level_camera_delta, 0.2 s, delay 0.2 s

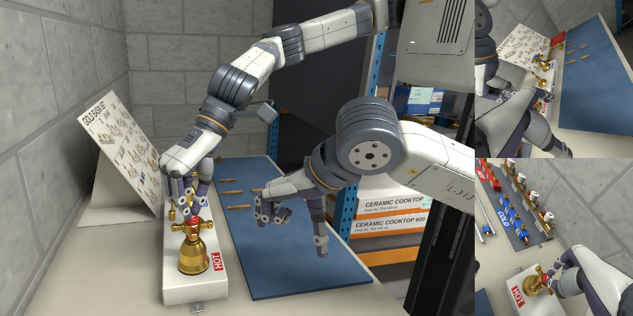R -75 263 451, 0 100 -2, -75 -2 -67, 0, tips 15 37 124, 20 54 125, 7 43 68, -10 40 61, -21 40 55. L 95 291 429, 0 100 0, 67 0 -74, 96, tips 15 13 123, 24 -106 124, 6 -106 125, -10 -40 66, -21 -39 60. Base. Camera 416, 1 35 94, 100 -2 0

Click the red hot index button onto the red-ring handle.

R502492499500500500501t502515494i500484493m500500496r500501497l500501497 L501499501500500500500t500500500i500500500m500500500r500500500l500500500 B500500500
